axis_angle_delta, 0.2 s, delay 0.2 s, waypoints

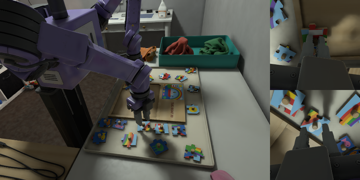R 419 -168 47, 0 1 -100, -53 -85 0, 30. L 314 94 56, 0 0 -100, -13 -99 0, 11. Base. Camera 575 -615 534, -29 76 -58, 95 29 -10

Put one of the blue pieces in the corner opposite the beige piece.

right position: 0.0 -0.1 -0.1; rotation: -0.80 -0.59 -0.13 0.3
left position: 0.0 0.0 -0.1; rotation: -0.67 0.33 -0.67 0.6; gripper: 0.7
base: 0.0 0.0 -0.1
